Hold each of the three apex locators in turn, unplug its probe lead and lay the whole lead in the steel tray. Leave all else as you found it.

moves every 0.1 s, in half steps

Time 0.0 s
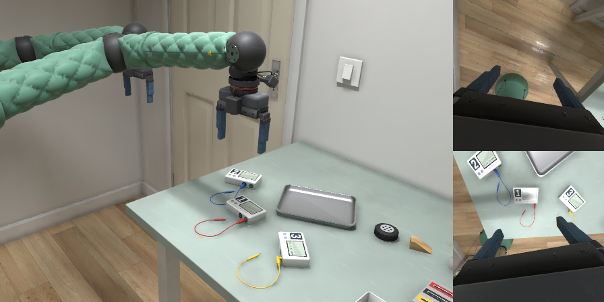C524 R511594472500600500577500436110e416556552 L424607600500600500577500436110e307575641

R496496499 L496496499
Re494490502
Re491458497
Re485432492 L497498499
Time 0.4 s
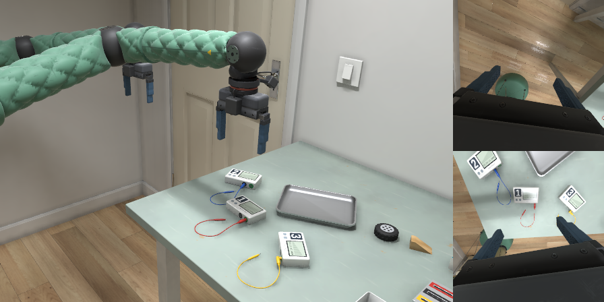C524 R511594472500600500577500436110e415551552 L424607600500600500577500436110e307575641

R497494499e484424489
Re485426486
Re488432483 L498496501
Re489432478
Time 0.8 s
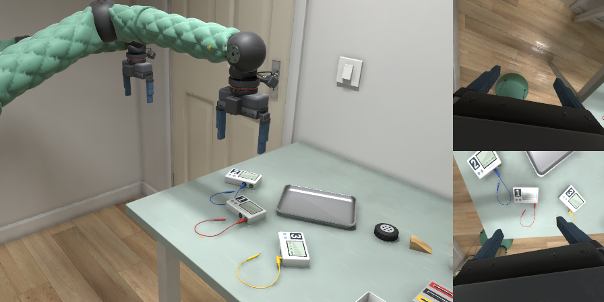C524 R511594472500600500577500436110e411534548 L424607600500600500577500436110e307575641

Re489432474
Re491434471
Re492436469
Re493438466
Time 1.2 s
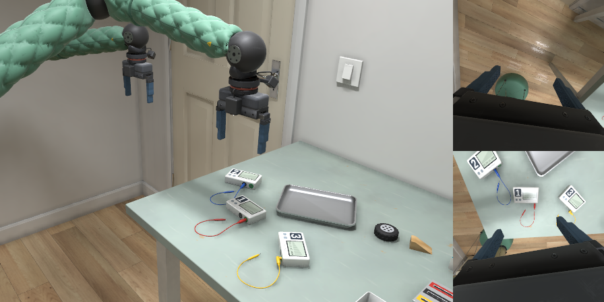C524 R511594472500600500577500436110e408517542 L424607600500600500577500436110e307575641

Re496440463
Re498444461
Re499446458
Re500450456
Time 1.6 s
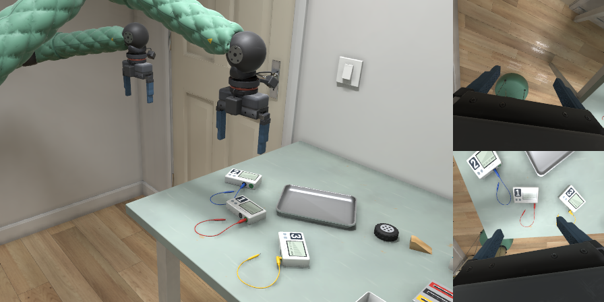C524 R511594472500600500577500436110e406503533 L424607600500600500577500436110e307575641

Re501448453
Re503454453
Re505454450
Re507470462
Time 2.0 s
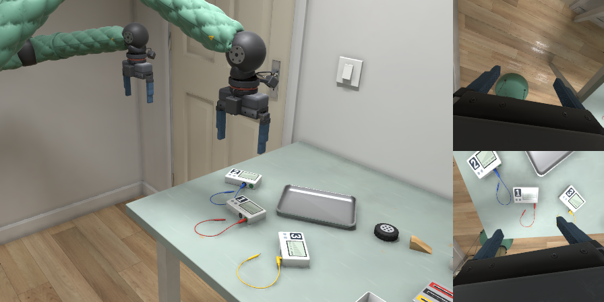C524 R511594472500600500577500436110e405490521 L424607600500600500577500436110e307575641

hold
hold
hold
R501516521500496500488 L518502484502508493500
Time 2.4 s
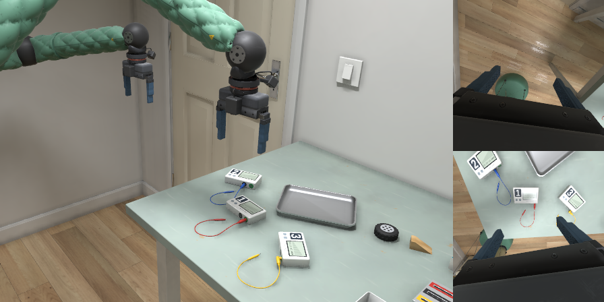C524 R511594472500600500577500436110e405487518 L425608600500600500577500436110e307575641

R501536542500492500469 L539508464502516487496
R503558562500488500500e518540530 L558516447505524484500
R505570572500486500460e519544532 L571520441506530479497
R507574578501484497460e519550534 L576520435505532477500
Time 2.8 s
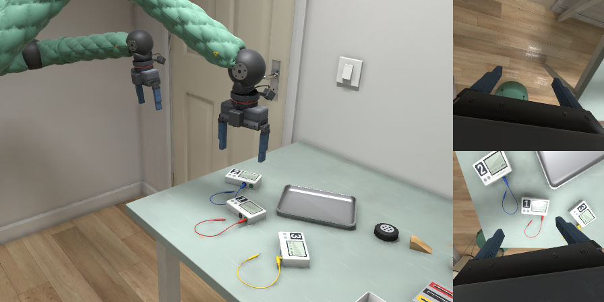C524 R512607485499600500582500443096e406492523 L438611589513599502563493423103e315577637

R505574580501484497460e521554537 L576518435505532477500
R506574582500482500460e523558537 L577518433505532475500
R505572578500484500460e526560536 L575518433505532475495
R505572572502486499480e526562534 L575520433505532475500
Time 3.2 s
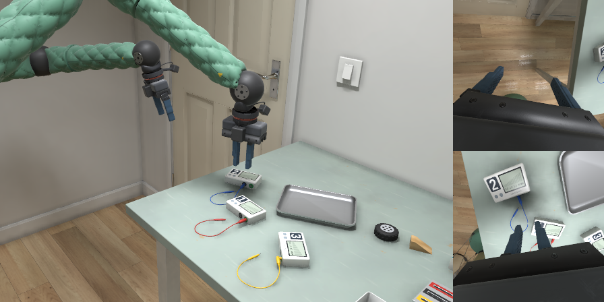C524 R514624502500600500588500453026e409501529 L454616576529596500542488410098e325582631

R504566564502488499496e522570541 L575516433505530477497
R502558544502490499500 L577518433505530477500
R499544523 L577518433505532475500
R499522509499498498500 L576516431505532475500
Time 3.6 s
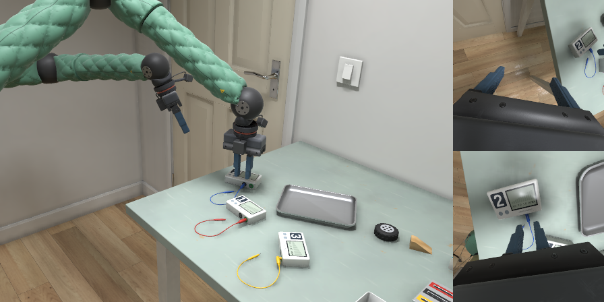C524 R515635510500600500591500458023e411510535 L469620563542591496522486403095e335586623

R497506503 L572514432505530475495
L574516431506532475500
R497496499 L575518433505532475500
L574518431505532475500
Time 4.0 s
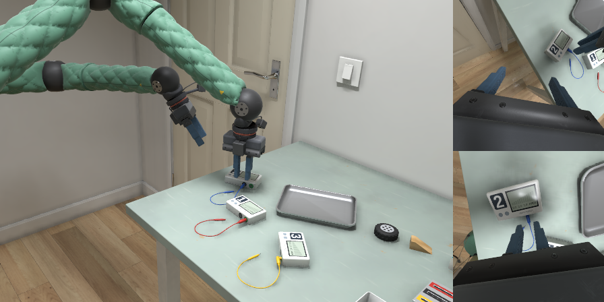C524 R515636510500600500591500459023e411511536 L485624549554583488497488401090e344591614

L574516431505532475495e550548440
L572516432505530477500
L572516432505530477500
L569516435505530477500
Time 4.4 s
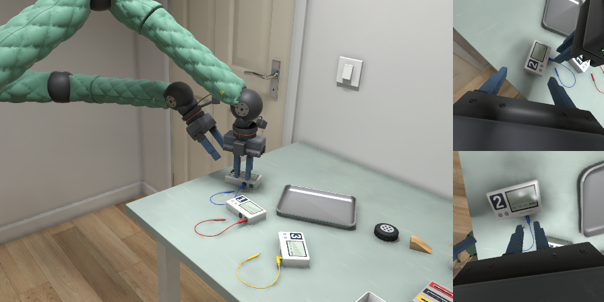C524 R515636510500600500591500459023e411511536 L502629533563574477471495404085e353598602

L559516443504526480497
L539514458501518485500e529492461
L519512475501510491500e522440482
L511508488502506493500e520386489
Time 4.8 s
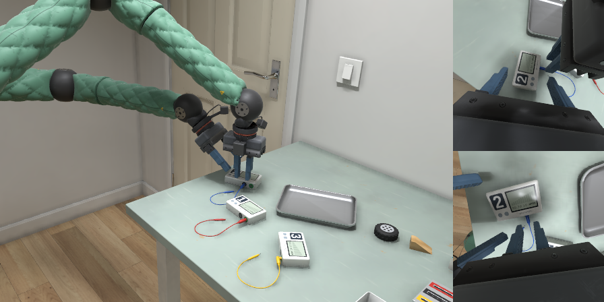C524 R515636510500600500591500459023e411511536 L510633525566568470459499409082e358594595

Re514520504 L507506496e520390483
L501500504e515438482
Le509490489
hold
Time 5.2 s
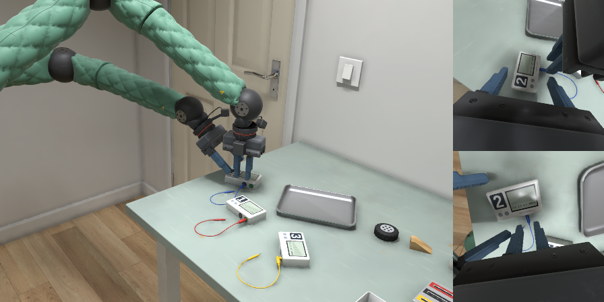C524 R515636510500600500591500459023e411511536 L511634525567568469459500409082e360576594

hold
hold
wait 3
L496496499
R495492497 L493494498
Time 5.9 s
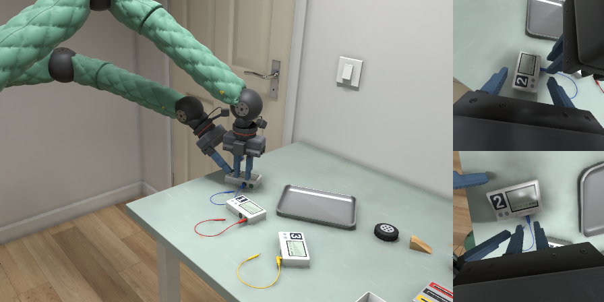C524 R515636510500600500591500459023e411511536 L511634525567568469459500409082e360576594

hold
hold
hold
L497498499
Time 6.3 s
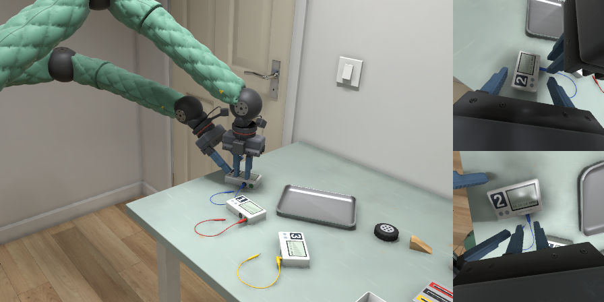C524 R515636510500600500591500459023e410510536 L511634525567568469459500409082e360576594

L498514501
L498530501
L498536501
L497530499499500498500e510530486
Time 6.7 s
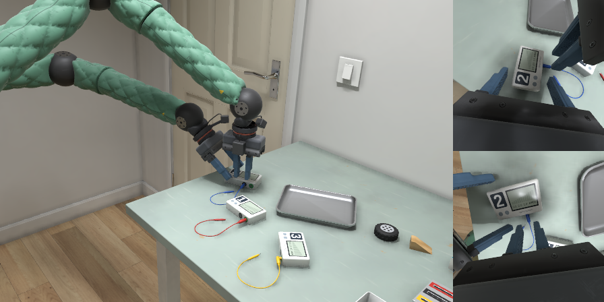C524 R515636510500600500591500459023e410510536 L511641525567568469459500409082e360580594

L497518499e505528490
L496506499e505526490
L496500499
R498494501
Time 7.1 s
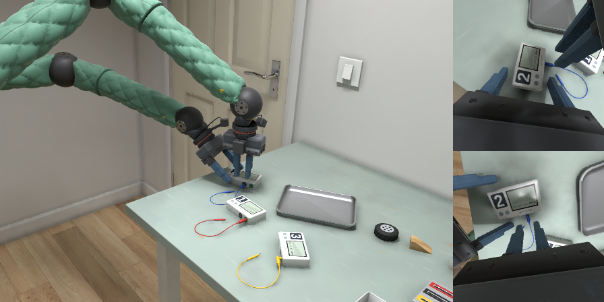C524 R515635510500600500591500459023e411509536 L511643525567567469459500409082e361580594

hold
L498496501500500500464
hold
hold
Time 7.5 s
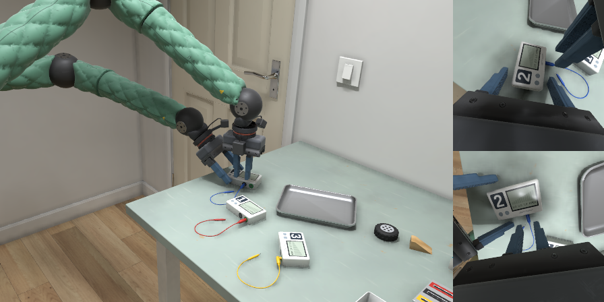C524 R515636510500600500591500459023e411510536 L511643525567567469459500409072e361581594

hold
hold
hold
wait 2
R499516503e518544517
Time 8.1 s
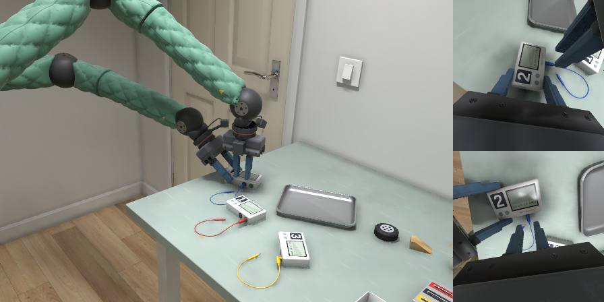C524 R515636510500600500591500459023e411510536 L511643525567567469458500409059e361581594

R501534504502500499500e520568529
R502542506e521568527
R501532504
R499516503500500500500
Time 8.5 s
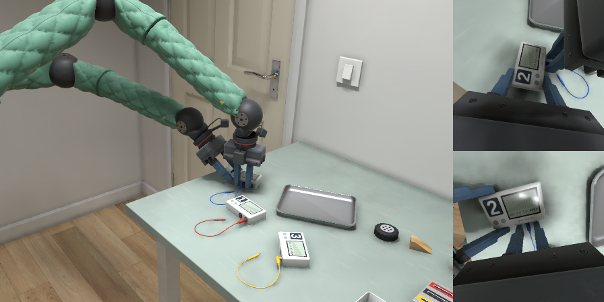C524 R516644511500600500591500459023e412518540 L511643525567567469458500409059e361581594

R497506499 L495494497
R497498499
R497496499500500500478
hold
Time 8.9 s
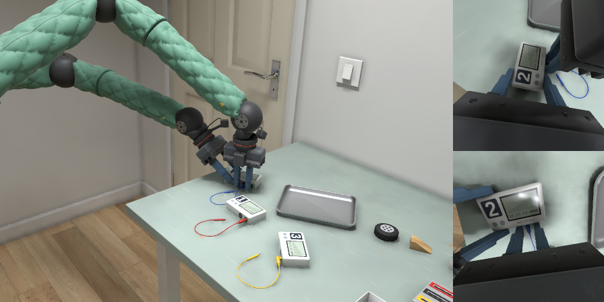C524 R516645511500600500591500459022e413519540 L511643525567568469459500409059e361581594

R498496501
hold
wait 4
R494496496500502500500
R493496492
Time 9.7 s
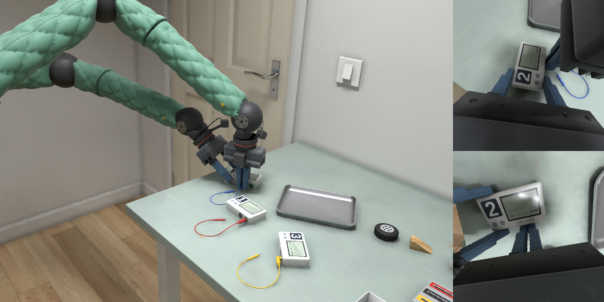C524 R516645511500600500591500458007e413519540 L511643525567568469458500409059e361581593

R491496486500504500500
R488496483500504500500
R487496479500504500500
R486498477
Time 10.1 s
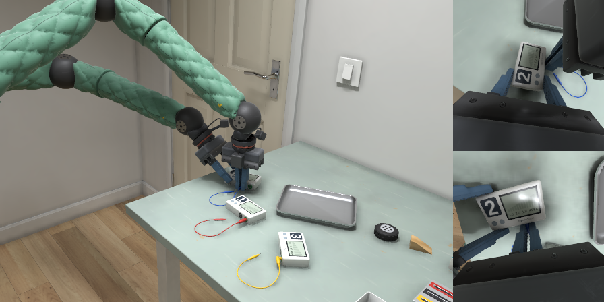C524 R515645509500600501590500456007e413518540 L511643524566568467457499410059e361582594

R487498473
R487498475
R491494486
hold
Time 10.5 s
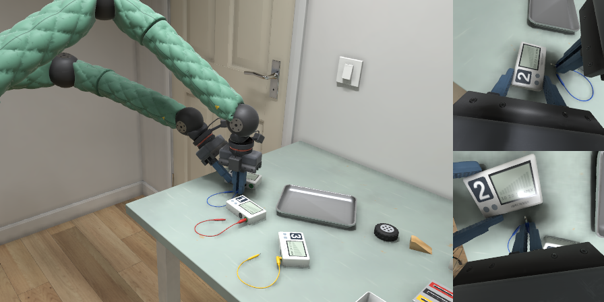C524 R513645504500600501590500456007e413517539 L511643525567567469459500409060e361581594

hold
hold
hold
hold
R497466499500508500500e503504501 L496496499500500500522
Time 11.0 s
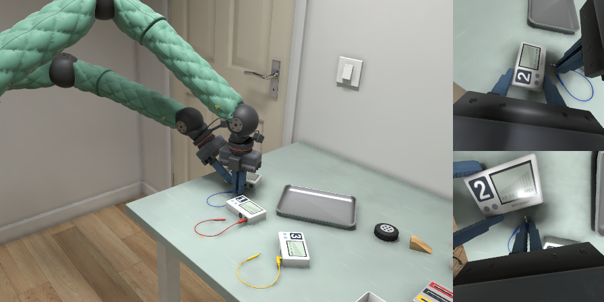C524 R513645504500600501590501456007e413517539 L511643525567567469459500409059e361581594

R497434499500516500500e490492503
R498402501499524498500e477482506
R496392499500528500500e471484509
R497384499500530500500e475484506
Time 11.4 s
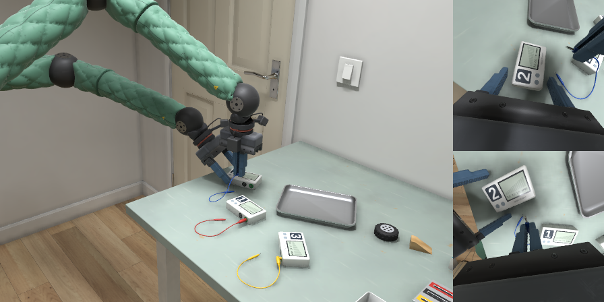C524 R512628504500600501582500443007e406510539 L511643525567567469458500409081e361581594

R499380498500530500500e476482504
R498384501498530501500e480486502 L497496499
R500384500498530501500e484488501 L497490499
R506384500500534500500e493492498 L497468497
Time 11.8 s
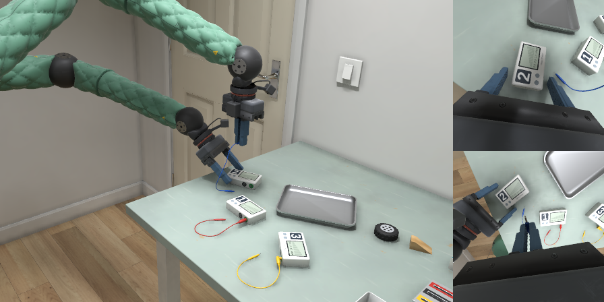C524 R513607504500600500569500428007e398503539 L511643525567568469458499409081e361581593

R516392497500536500500e507498496 L492444488
R535410493500538500500 L478438459499504498500
R556432490500538500500 L464450428499506496500
R574460488500540500500 L456470405499508496500
